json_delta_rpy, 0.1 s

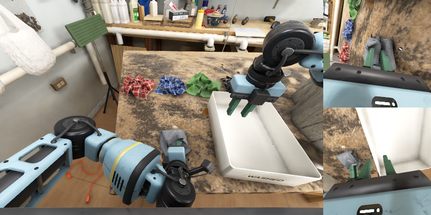R 444 -247 183, 0 1 -100, -17 -99 -1, 34. L 388 -67 42, 81 -18 -56, -59 -13 -80, 18. Base. Head 0 47. Camera 184 0 483, 68 0 -73, 0 -100 0

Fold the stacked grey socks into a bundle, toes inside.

{"left": {"position": {"x": -0.8, "y": 0.0, "z": 1.2}, "grip": 0.32}}
